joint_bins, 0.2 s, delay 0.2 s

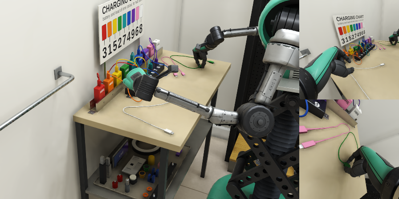R joints 13 50 -37 116 6 -88 69, 418 -304 16, -10 -19 -98, 87 -49 0, 5, tips 15 31 124, 16 59 126, 7 44 68, -10 41 61, -22 40 55. L joints 7 29 22 96 90 -82 -36, 456 304 163, 7 -62 -78, -79 45 -42, 8, tips 15 -31 125, 15 -64 125, 6 -44 74, -10 -40 66, -21 -39 60. Torso joints 308. Base. Camera 13 1311 744, 33 -80 -50, -91 -40 4

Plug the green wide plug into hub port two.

138 118 117 118 117 112 118 0 128 128 128 128 129 128 128 128 128 128 128 128 128 128 128 128 128 128 128 128 128 128 21 128 128 128 128 128 128 128 128 128 128 128 128 128 128 128 128 128 128 128
